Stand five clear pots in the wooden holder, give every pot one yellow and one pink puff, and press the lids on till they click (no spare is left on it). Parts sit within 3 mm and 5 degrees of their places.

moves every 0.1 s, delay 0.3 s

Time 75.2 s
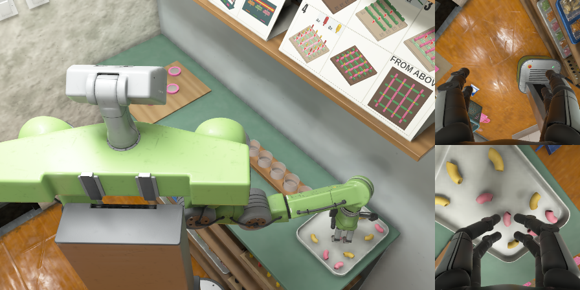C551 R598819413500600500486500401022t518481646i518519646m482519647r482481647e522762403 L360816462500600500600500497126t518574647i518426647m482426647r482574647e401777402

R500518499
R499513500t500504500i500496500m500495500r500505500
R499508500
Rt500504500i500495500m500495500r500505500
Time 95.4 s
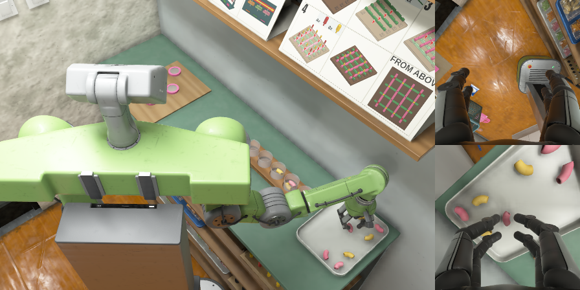C551 R610818423500600500401500490022t518481647i518519647m482519647r482481647e536768407 L360816462500600500600500497126t518574647i518426647m482426647r482574647e401777402

R499508499500499500500
R499516499500498500500
R500519499
R500516499500498499500t500503500i500497500m500497500r500503500
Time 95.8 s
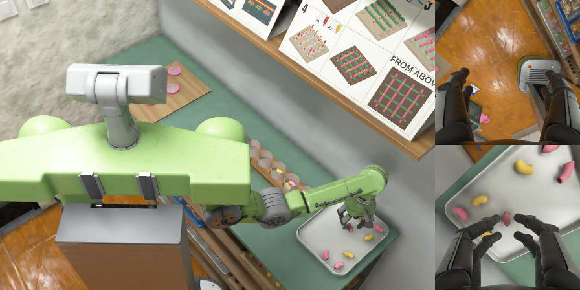C551 R610820423500600500401500489022t518481647i518519647m482519647r482481647e536768407 L360816462500600500600500497126t518574647i518426647m482426647r482574647e401777402

R500510499t500505500i500495500m500494500r500505500
R499504500t500505500i500495500r500505500
R499501500t500505500i500495500m500494500r500505500
Rt500505500i500495500m500494500r500505500
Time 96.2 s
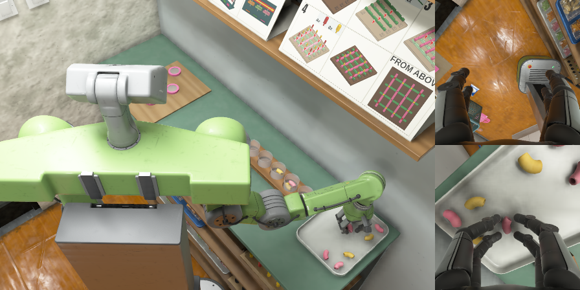C551 R611827423500600500401500487017t518484647i518517647m482517647r482483647e536771407 L360816462500600500600500497126t518574647i518426647m482426647r482574647e401777402

Rt500505500i500495500m500494500r500505500
R499499499t500501500i500499500m500498500r500501500
Rt500504498i500494497m500494497r500506497
Rt500507496i500489494m500489494r500511494e501492500
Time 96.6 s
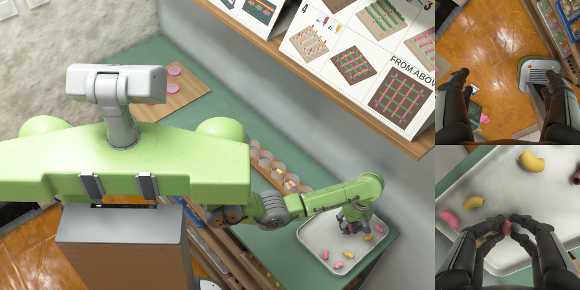C551 R611827423500600500401500487008t518489647i518512647m482512648r482487647e535771407 L360816462500600500600500497126t518574647i518426647m482426647r482574647e401777402

Rt500509495i500486493m500486493r500514493
Ri500488495r500513495
Rt500508497m500488495
hold
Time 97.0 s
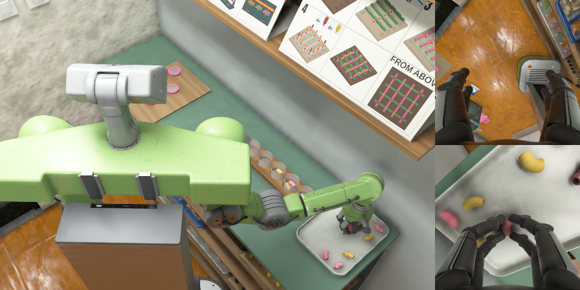C551 R611827423500600500401500487004t518490646i518510646m482509646r482489646e535770407 L360816462500600500600500497126t518574647i518426647m482426647r482574647e401777402

R499497500
R497486502
R493474505500498500500
R483467515500495500500
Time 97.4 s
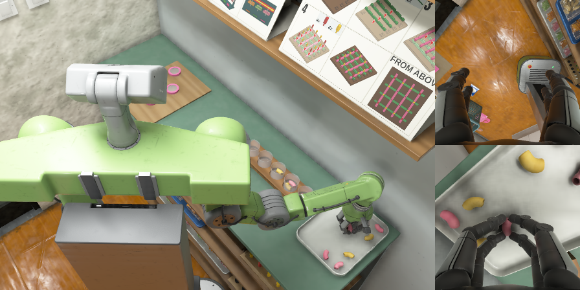C551 R610827423500600500401500487004t519491646i518510646m482509646r482489646e535770407 L360816462500600500600500497126t518574647i518426647m482426647r482574647e401777402

R471467525500493501500
R461473535500490501500
R455481542500488501500
R452490545500487501500
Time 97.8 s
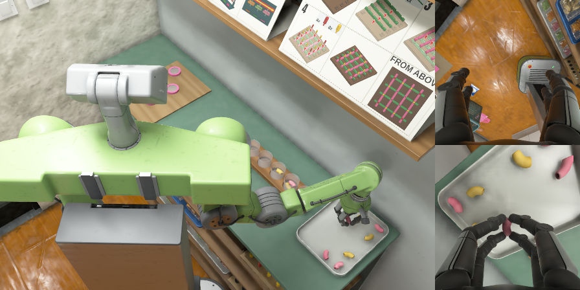C551 R604815429501600500402501481004t519491646i518510646m482509646r482489646e531767408 L360816462500600500600500497126t518574647i518426647m482426647r482574647e401777402

R452495545500487501500
R452497545500487501500
R451497545501487501500
R451498545501487501500
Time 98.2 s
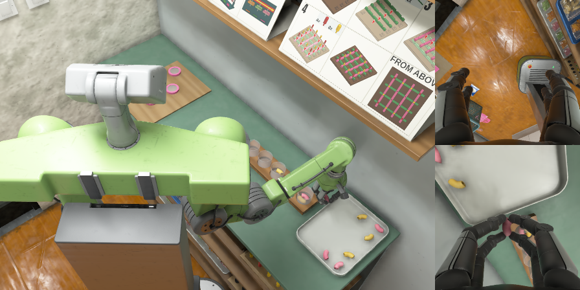C551 R585810447501600499407501464004t519491646i518510646m482509646r482489646e520767411 L359816462500600500600500497126t518574647i518426647m482426647r482574647e401777402

R452499544501487501500
R455502541500488501500e491497508 Le500501500
R461505535500490501500
R472508525501493501500
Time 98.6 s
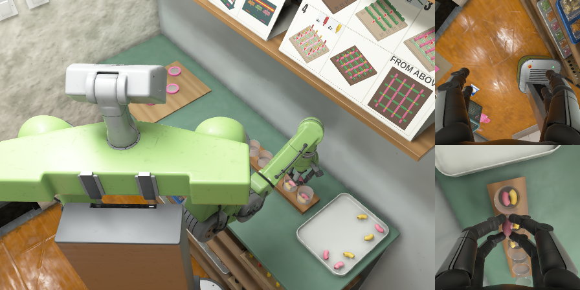C551 R565809466501600500415501447004t519491646i518510646m482509646r482489646e513767413 L359816462500600500600500497126t518574647i518426647m482426647r482574647e401777402

R482511516501495501500
R492507507
hold
hold
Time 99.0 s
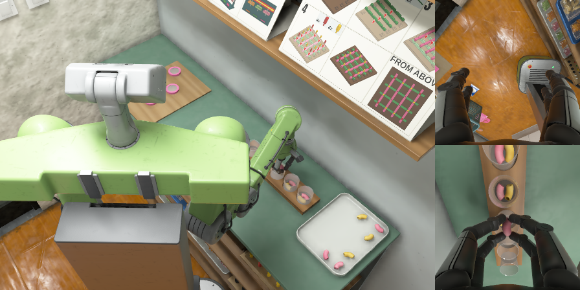C551 R553812478501600499421500438004t519491646i518510646m482509646r482489646e511768416 L359816462500600500600500497126t518574647i518426647m482426647r482574647e401777402

hold
hold
Rt500504499i500494498m500494498r500506498
Rt500499500i500499500m500499500r500501500
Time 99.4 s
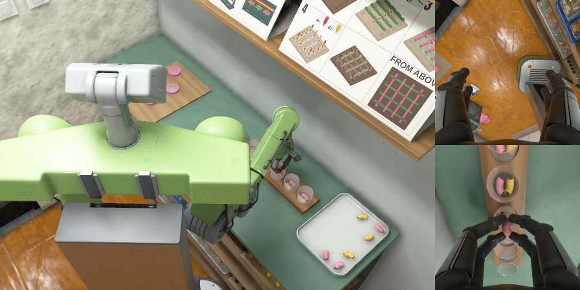C551 R552813479500600500422500437004t519491646i518510646m482509646r482489646e511768416 L359816462500600500600500497126t518574647i518426647m482426647r482574647e401777402

Ri500501500m500501500r500499500
Rt500498500i500502500m500502500r500499500
Ri500502499m500502499r500498499
Rt500497500i500503500m500503500r500497500
Rt500492500i500508500m500508500r500492500
hold
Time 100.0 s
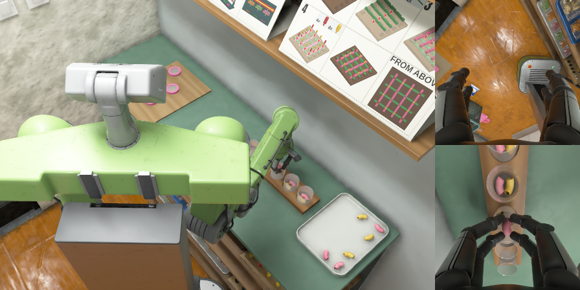C551 R552813479500600500422500437009t519488647i518513646m482512647r482487647e511768416 L359816462500600500600500497126t518574647i518426647m482426647r482574647e401777402

Ri500505500r500495500
hold
R503496497500503500500t500496500i500504500m500505500r500496500
R511488492500507500500t500496500
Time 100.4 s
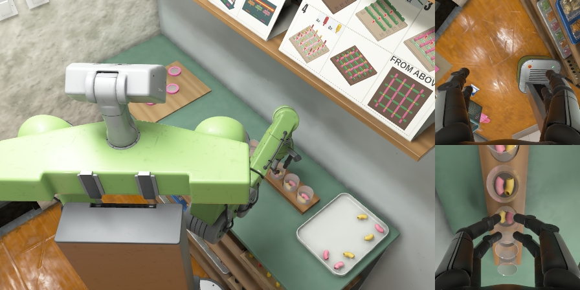C551 R552813479500600500422500437023t519481647i518520646m482519647r482480647e511768416 L359816462500600500600500497126t518574647i518426647m482426647r482574647e401777402

R524486484501516500500
R538490475501525500500
R547497469500532500500
R551502467499534500500
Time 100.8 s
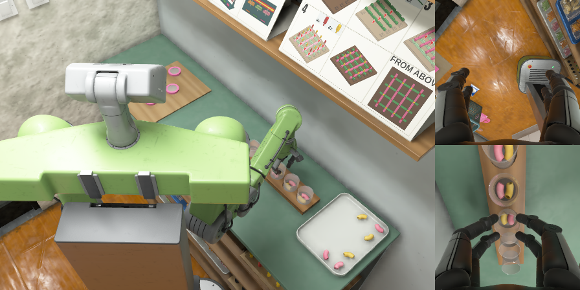C551 R557809476500600500415500447030t519477647i518523646m482523647r482477647e512767416 L359816462500600500600500497126t518574647i518426647m482426647r482574647e401777402

R552505466499535500500
R552506466500535500500
R552507466500535499500
R552506466500535499500
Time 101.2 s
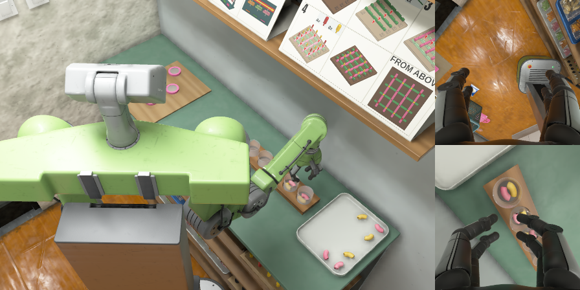C551 R578810462499600500400499493031t519477647i518524646m482524647r482476647e520767416 L359816462500600500600500497126t518574647i518426647m482426647r482574647e401777402

R552506466499535499500
R552507467499535499500
R550508468500534499500
R546508470500531498500
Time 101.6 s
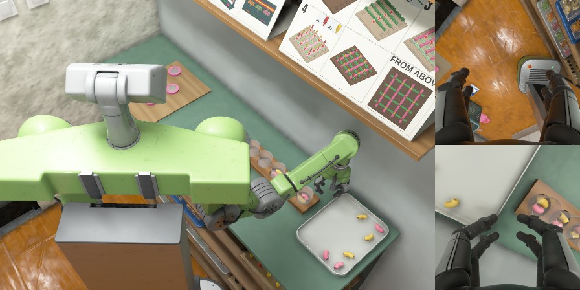C551 R600813448499600500410499543031t519477647i518524646m482524647r482476647e533768416 L360816462500600500600500497126t518574647i518426647m482426647r482574647e401777402

R537508475500526498500
R526508483500518499500
R515506490500511499500
hold
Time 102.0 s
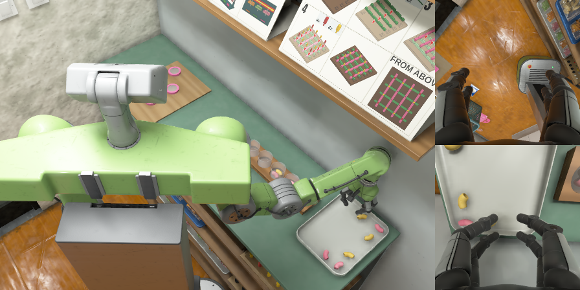C551 R619817436499600500437499578031t519477647i518524646m482524647r482476647e547766414 L360816462500600500600500497126t518574647i518426647m482426647r482574647e401777402

R500500499
hold
hold
R501508500e501507500
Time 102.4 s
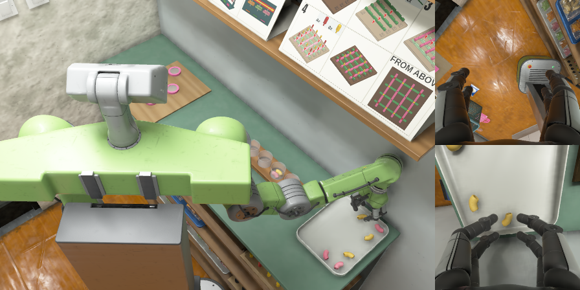C551 R623818433499600500445500584031t519477647i518524646m482524647r482476647e550766413 L360816462500600500600500497126t518574647i518426647m482426647r482574647e401777402

R502517499
R501519499
R500515500t500503500i500498500m500497500r500503500
R499510499t500505500i500496500m500495500r500505500
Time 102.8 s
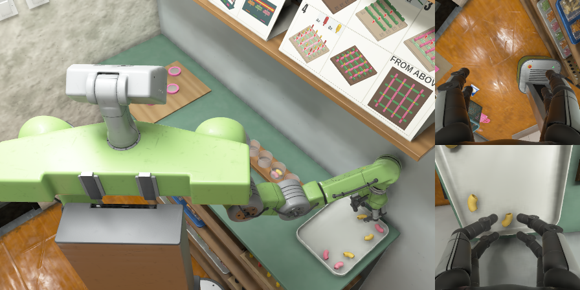C551 R624822433499600500445500583031t519477647i518524646m482524647r482476647e550768413 L360816462500600500600500497126t518574647i518426647m482426647r482574647e401778402

R499504499
Rt500505500i500496500m500495500r500505500
Rt500505500i500496500m500495500r500505500
Rt500505500i500496500m500495500r500505500
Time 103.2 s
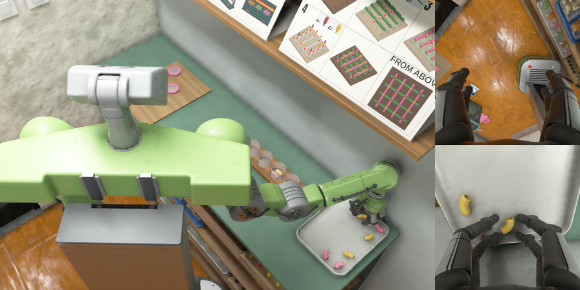C551 R624827433500600500445500583024t519481647i518521646m482520647r482480647e550769413 L360816462500600500600500497126t518574647i518426647m482426647r482574647e401778402

Rt500505500i500496500m500495500r500505500
Rt500505500i500496500m500495500r500505500
Rt500505500i500501500m500495500r500501500
Rt500505500i500501500m500495500
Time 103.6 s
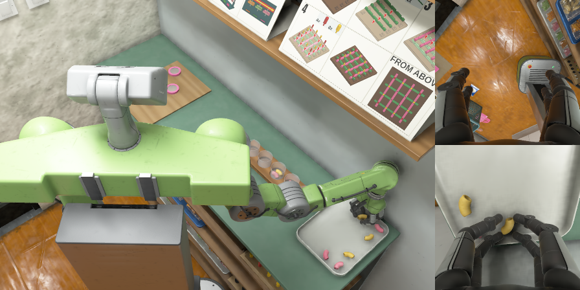C551 R624827433500600500445500583014t519487647i518517646m482515647r482485647e550769413 L360816462500600500600500497126t518574647i518426647m482426647r482574647e401778402

R499500499t500505500m500495500r500499500
Rt500505500m500495500
Rt500501500m500497500r500501500
Rt500503498i500494498m500495497r500507497
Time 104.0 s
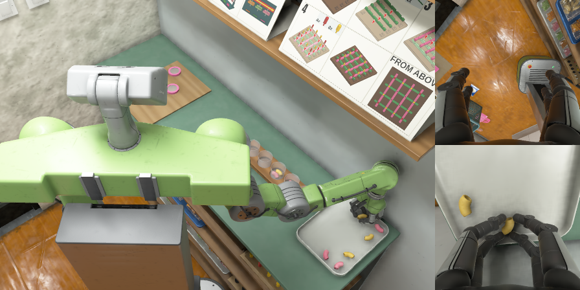C551 R624827433500600500445500583009t519493647i518517647m482509647r482486647e550769413 L360816462500600500600500497126t518574647i518426647m482426647r482574647e401778402

Rt500505497i500488496m500491495r500513495
Ri500489496m500493496r500511496
Rm500495498r500508497
R498497500
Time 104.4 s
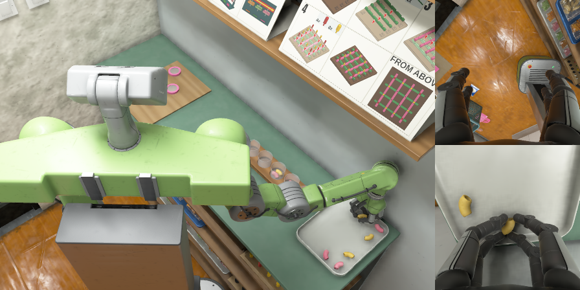C551 R624828433500600500445500583006t519495646i518517646m482505645r482488646e550769413 L360816462500600500600500497126t518574647i518426647m482426647r482574647e401778402

R495487502500498500500i500491497m500496498
R490476506500495500500
R478471515500488500500
R465473524500480500500t499506497i500489496m500494497r500510496
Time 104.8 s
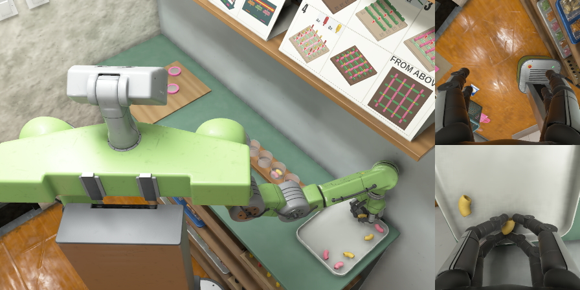C551 R624826434500600500444500583005t519495646i518516646m482505645r482488646e549769413 L360816462500600500600500497126t518574647i518426647m482426647r482574647e401778402

R455479531500475500500t499507497i500487496m500492497r500511496
R451485534500472501500t499507496i500487495r500512495
R450491535500471501500
R450494535500471501500i500486495
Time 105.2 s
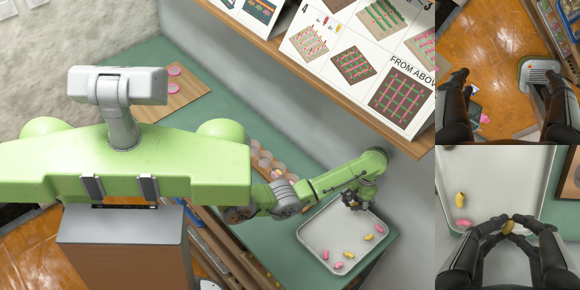C551 R611815443501600500425501566005t519495646i518516646m482505645r482489646e540770415 L360816462500600500600500497126t518574647i518426647m482426647r482574647e401778402

R449495535500471501500
R449495535500471501500
R449496535500471501500
R450496535500471501500
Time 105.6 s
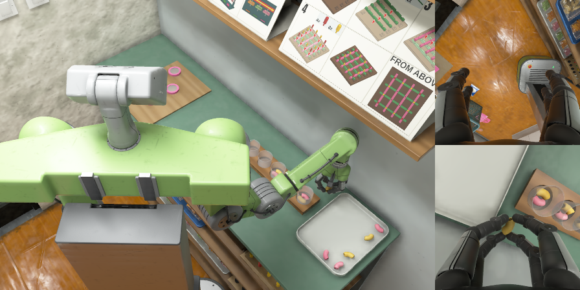C551 R590812458501600500405501530005t518495645i518516646m482505645r482489646e528771418 L360816462500600500600500497126t518574647i518426647m482426647r482574647e401778402

R450495535500471501500
R450495535500471501500
R450495535500471501500
R451496534500472501500
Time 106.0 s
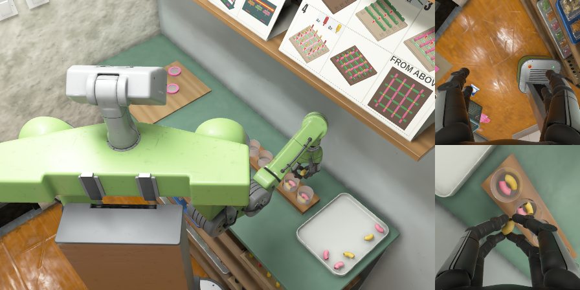C551 R569810473501600500401501489005t518495645i518516646m482505645r482489646e518770420 L359816462500600500600500497126t518574647i518426647m482426647r482574647e401778402

R455499531501475501500
R461502526501478501500
R473508518501485501500
R485511510501491501500
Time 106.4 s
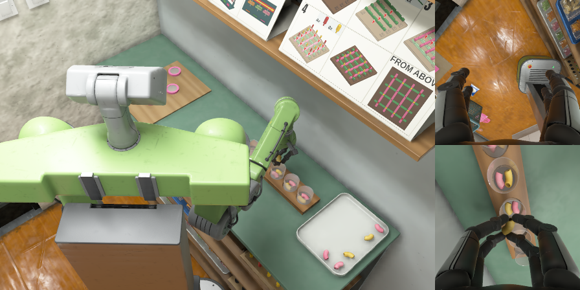C551 R549809488501600499413501451004t518495645i518516646m482505645r482489646e513768423 L359816462500600500600500497126t518574647i518426647m482426647r482574647e401778402

R494509504
Rt500503498i500490496m500497498r500507497
R500500499500500500500
hold
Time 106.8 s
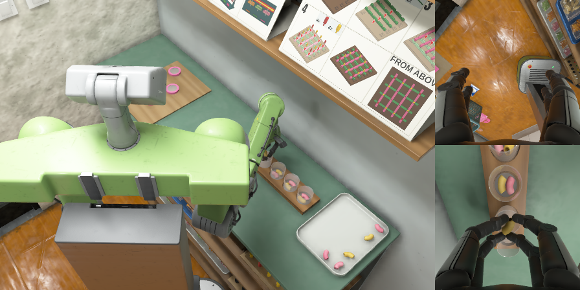C551 R541813493500600500422500437004t518495645i518516646m482505645r482489646e511770425 L359816462500600500600500497126t518574647i518426647m482426647r482574647e401778402

Rt500504499m500497499
R500499499t500503499i500493497m500498499r500506498
Rt500501500i500498500m500499500r500502500
Rt500499500i500501500m500501500r500499500
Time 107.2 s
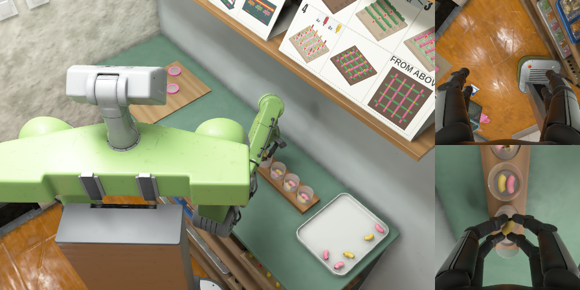C551 R541813493500600500422500437005t519494645i518515646m482505645r482488646e511770425 L359816462500600500600500497126t518574647i518426647m482426647r482574647e401778402

Rt500498500i500501500r500499500
Rt500498500i500501500m500502500r500498500
Rt500497500i500502500m500503500r500498500
Rt500492500i500505500m500508501r500494500
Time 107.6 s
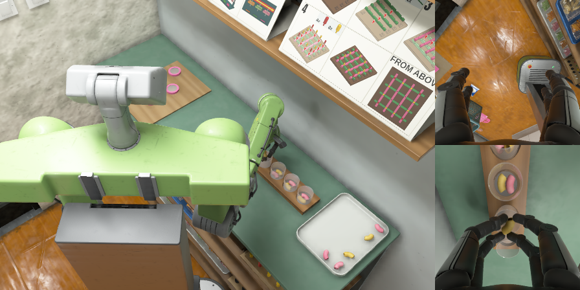C551 R541813493500600500422500437008t519493646i518518646m482506645r482487646e511770425 L359816462500600500600500497126t518574647i518426647m482426647r482574647e401778402

Rt500489501i500509500m500511501r500491500
Ri500506500m500510501r500494500
Ri500502500m500507500r500498500
R501498498t500498500i500498500m500504500r500501500
